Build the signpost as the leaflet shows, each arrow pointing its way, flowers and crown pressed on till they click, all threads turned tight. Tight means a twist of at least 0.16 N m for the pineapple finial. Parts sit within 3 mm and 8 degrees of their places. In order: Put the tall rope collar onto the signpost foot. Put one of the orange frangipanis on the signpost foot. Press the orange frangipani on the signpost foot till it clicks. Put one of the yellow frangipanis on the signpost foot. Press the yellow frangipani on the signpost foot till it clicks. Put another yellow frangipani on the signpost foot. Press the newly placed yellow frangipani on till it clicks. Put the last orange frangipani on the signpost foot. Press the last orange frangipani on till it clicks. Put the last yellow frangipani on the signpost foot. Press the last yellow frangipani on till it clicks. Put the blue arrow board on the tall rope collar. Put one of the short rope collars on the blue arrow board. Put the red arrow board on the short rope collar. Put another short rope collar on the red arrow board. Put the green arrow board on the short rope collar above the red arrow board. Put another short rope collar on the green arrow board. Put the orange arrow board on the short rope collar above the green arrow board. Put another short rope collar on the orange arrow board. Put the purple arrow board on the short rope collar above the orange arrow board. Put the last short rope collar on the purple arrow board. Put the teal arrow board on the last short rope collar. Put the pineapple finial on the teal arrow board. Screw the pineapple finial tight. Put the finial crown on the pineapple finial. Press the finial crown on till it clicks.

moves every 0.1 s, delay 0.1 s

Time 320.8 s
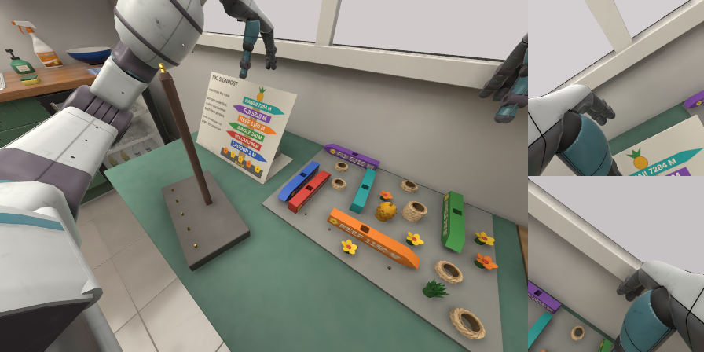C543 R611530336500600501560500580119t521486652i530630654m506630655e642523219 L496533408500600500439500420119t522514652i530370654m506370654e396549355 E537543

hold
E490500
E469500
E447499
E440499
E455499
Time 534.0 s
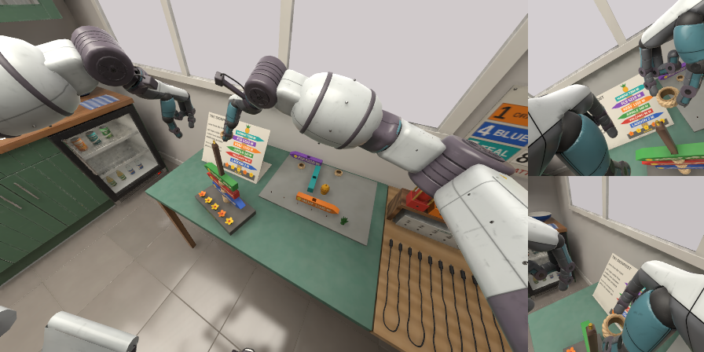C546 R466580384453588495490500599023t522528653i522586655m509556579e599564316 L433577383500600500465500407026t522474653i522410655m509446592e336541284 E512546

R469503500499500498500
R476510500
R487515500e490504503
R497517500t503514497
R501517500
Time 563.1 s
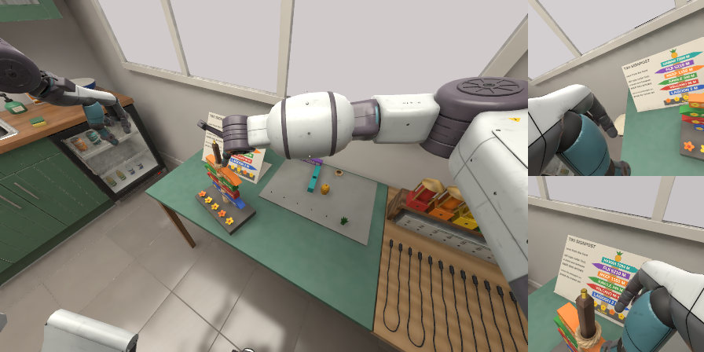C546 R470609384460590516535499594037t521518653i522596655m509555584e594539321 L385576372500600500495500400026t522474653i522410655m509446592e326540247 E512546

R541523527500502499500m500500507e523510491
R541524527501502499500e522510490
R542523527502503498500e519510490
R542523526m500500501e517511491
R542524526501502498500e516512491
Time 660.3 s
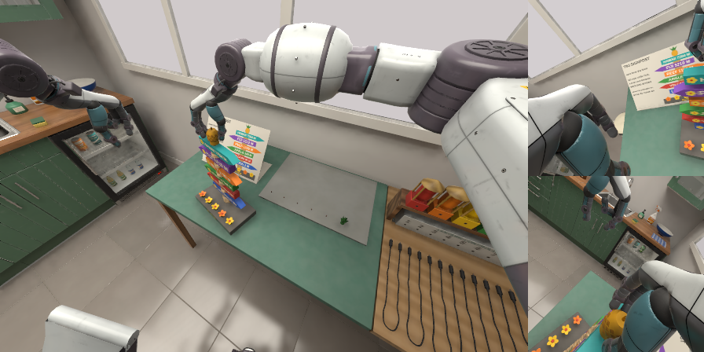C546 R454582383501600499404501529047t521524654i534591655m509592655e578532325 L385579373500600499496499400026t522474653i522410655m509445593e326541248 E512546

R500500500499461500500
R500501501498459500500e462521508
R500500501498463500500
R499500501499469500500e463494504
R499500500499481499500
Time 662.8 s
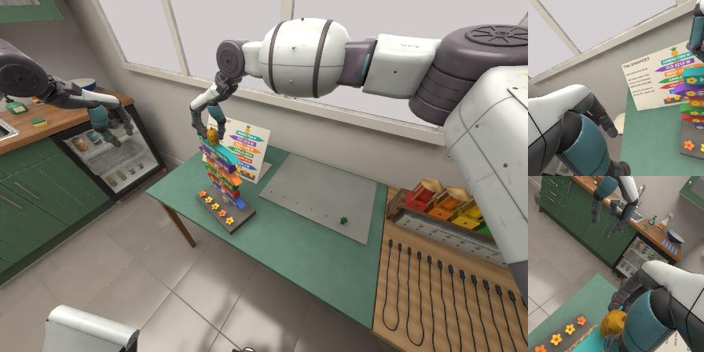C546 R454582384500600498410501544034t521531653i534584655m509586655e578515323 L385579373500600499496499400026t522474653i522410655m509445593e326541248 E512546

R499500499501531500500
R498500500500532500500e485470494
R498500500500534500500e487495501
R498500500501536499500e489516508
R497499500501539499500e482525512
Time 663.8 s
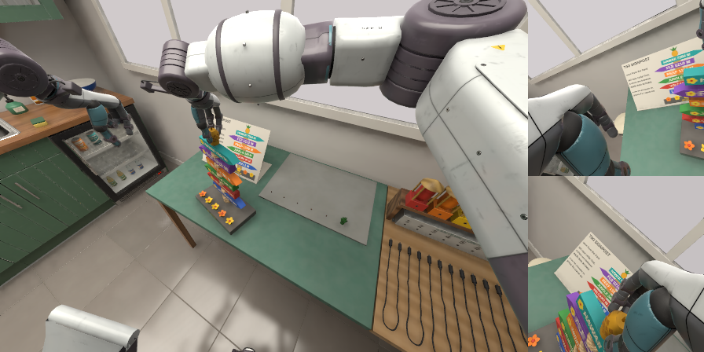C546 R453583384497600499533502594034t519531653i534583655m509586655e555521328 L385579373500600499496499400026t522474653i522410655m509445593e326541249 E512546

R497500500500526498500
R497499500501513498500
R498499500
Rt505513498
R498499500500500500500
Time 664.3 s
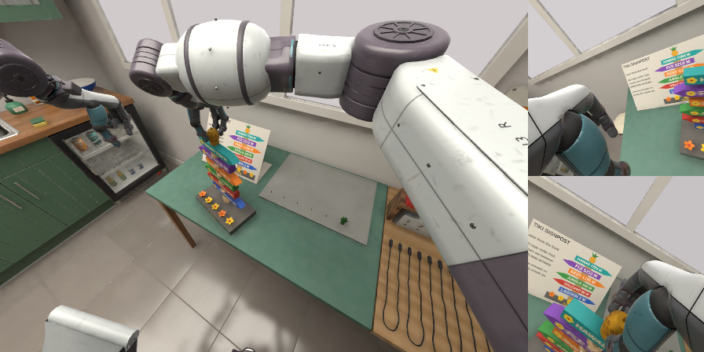C546 R453582384499600501561500579034t519531653i534583655m509587656e547522328 L385578373500600499496499400026t522474653i522410655m509445593e326541248 E512546

R498499500500501500500t503508499i499497499m500494498
R498500500500502500500t500502500i500499500m500499500
R498500500500499500500t499500500i500501500m500501500
R498500500500489500500t500499500
R499500499500476500500i500501500m500501500e524496499
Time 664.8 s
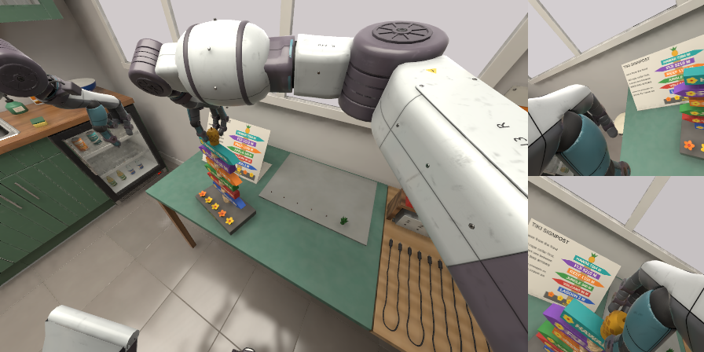C546 R453582384498600500561501579036t519530653i534584655m509588656e547522328 L385578373500600499496499400026t522474653i522410655m509445593e326541248 E512546

R501500499499462500500t500498500i500501500
R502500498499453501500t500496500i500504500m500502500e550503497
R503501498499449501500t501494500i500506500m500504499
R503500499500450501500t502496500m500503499e549513495
R502500500500454502500m500501499e539507494
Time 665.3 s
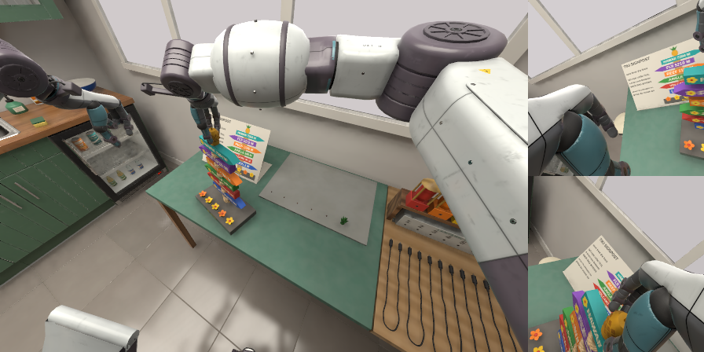C546 R453583383501600499485501599045t519525653i534589655m509592655e571524326 L385578373500600500496500400026t522474653i522410655m509445593e326541248 E512546

R501500500499458502500m500499499
R501499500499461502500t501500500
R501501500499464502500e515522499
R502500501499465502500
R502500501499465501500
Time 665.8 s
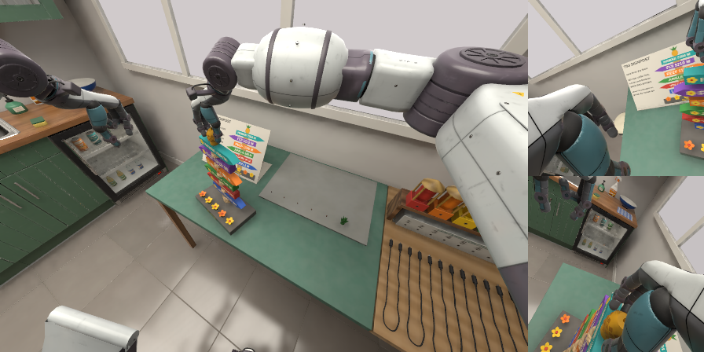C546 R453582383501600500421501562047t521524653i534591655m509592654e581532325 L385578372500600500496500400026t522474653i522410655m509445593e326541248 E512546

R502501501498464501500e492521503
R501500501498464501500
R500499501499468501500
R500502500499473500500
R500500500499483500500
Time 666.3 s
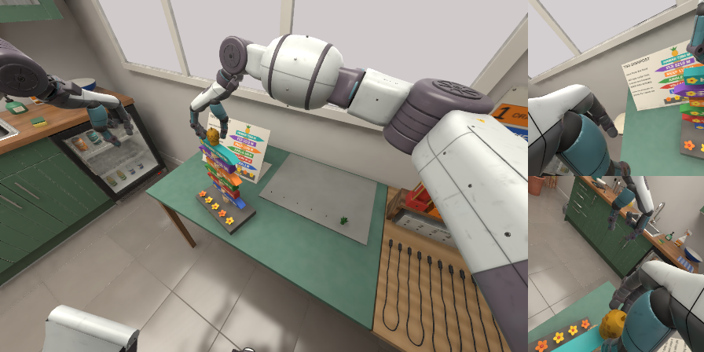C546 R454582384500600499400500503047t521524653i534591655m509592654e574543327 L385579373500600499496499400026t522474653i522410655m509445593e326541248 E512546

R500499500499493500500
R500500499
hold
hold
hold
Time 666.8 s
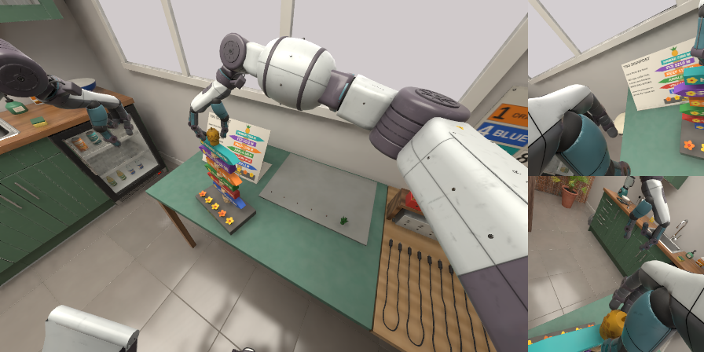C546 R454582384500600499400500492047t521524653i534591655m509592654e572544328 L385579373500600499496499400026t522474653i522410655m509445593e326541248 E512546

R500500500500501499500t500503500i500497500m500498500
R500500500500502499500t500505500i500495500m500495500e502494500
R500500500500503500500t500505500i500495500
R500500500500503500500t500505500i500494500m500495500
R500500500500503500500t500504500i500494500m500499500
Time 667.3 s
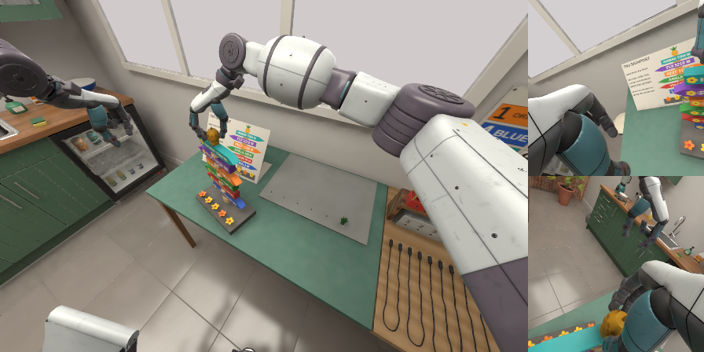C546 R454582383501600499400501496037t521529653i534586655m509587655e572542327 L385578372500600499496499400026t522474653i522410655m509445593e326541248 E512546

R500500500500505500500t500500499i500499500
R500500500500513500500t501505499i499498499m500498499
R500500500501522500500t501509498i499497498m500495498e517483495
R500499499501529500500i499496499e519469494
R500499499501532501500t501511498i499495499e516463493
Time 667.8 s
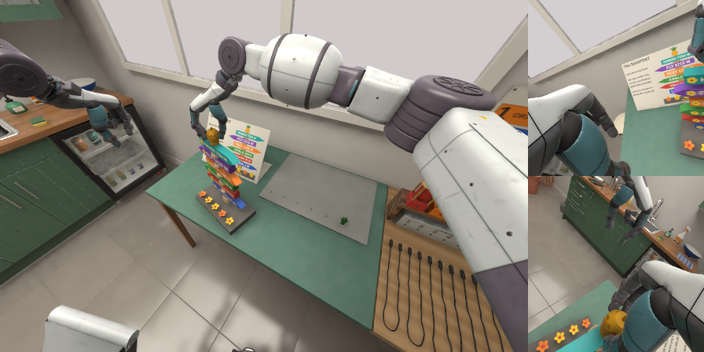C546 R454583384501600499402501521035t521530653i534585654m509587654e577539326 L385579373500600500496500400026t522474653i522410655m509445593e326541248 E512546

R499500499500533501500t501512498i499493499m500494499
R498499500500533500500e503474496
R498500500501533500500t502511498e498495500
R498499500501534500500e494508503
R498499500501537500500
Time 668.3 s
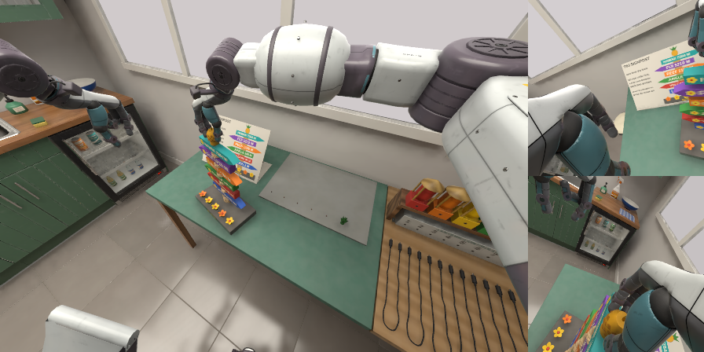C546 R454583384499600498438501579034t521531653i534584655m509586655e579527325 L385579373500600499496499400026t522474653i522410655m509445593e326541248 E512546

R497500500501540499500
R497499500501543499500
R497499500501547499500e458484505
R496499501501550499500
R496499501501552498500e442491504
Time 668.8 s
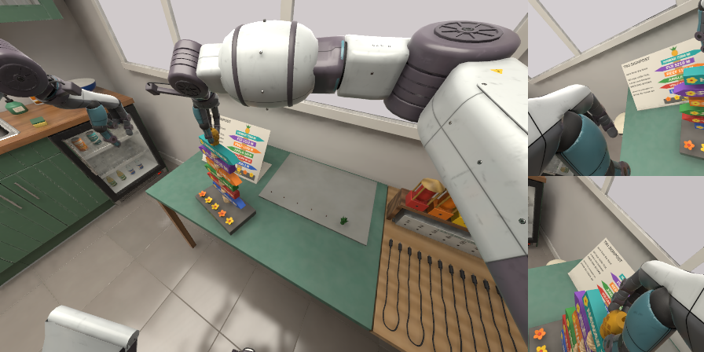C546 R453583384497600499518501598034t520531653i533584655m509586655e562521327 L385578372500600499496499400026t522474653i522410655m509445593e326541248 E512546

R497499501500548498500e444496502
R497499501500538498500
R497499500500526498500t505512498i499495499
R498499500500513498500
hold
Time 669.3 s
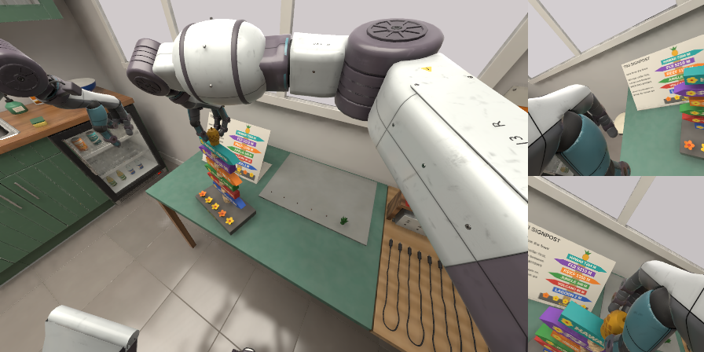C546 R453583384498600501571501571034t519531653i533584655m509587655e544521328 L385579373500600499496499400026t522474653i522410655m509445593e326541248 E512546

hold
hold
R498499500500501500500t502507499i500497499m500496499
R498499500500500500500t500501500i500499500m500499500
R498499500499490500500t500499500i500501500m500501500
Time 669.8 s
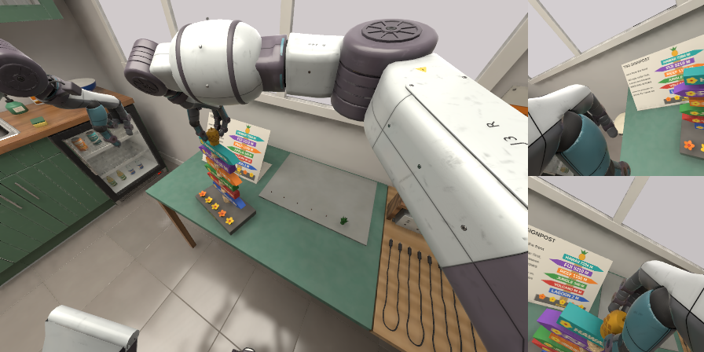C546 R453583384498600501572500570035t520531653i534584655m509587655e543521328 L385578373500600499496499400026t522474653i522410655m509445593e326541248 E512546

R498500500499477500500e521494499
R499500499500462500500t500499500i500501500m500500499
R500500497500451500500t500498500i500502500m500500499e553514501
R503501497499446501500t500496500i500504500m500503500
R504502499499446501500t500495500i500506500m500505500
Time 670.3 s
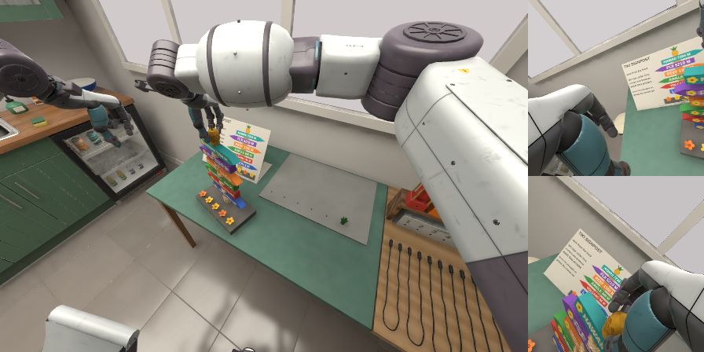C546 R452583384500600500517500599039t520529653i534586655m509590655e557522328 L385579373500600499496499400026t522474653i522410655m509445593e326541248 E512546

R502498500500449502500t501496500e546511493
R501500499499453502500m500501500e535491491
R501499499499458502500m500498500e524479491
R502499500499462502500e517494495
R502500501499465502500
